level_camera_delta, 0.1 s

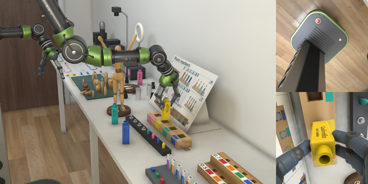R 134 563 1404, -7 100 -2, -93 -7 -36, 25, tips 0 -21 145, 12 22 146, -12 22 146. L -461 528 1722, 0 100 0, 89 0 -45, 126, tips 0 75 145, 12 -74 147, -12 -74 147. Base. Camera 697, 0 34 94, 100 -1 0

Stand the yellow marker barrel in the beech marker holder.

R500501502500500500485t500511496i500491497m500491497 L500500500500500500500
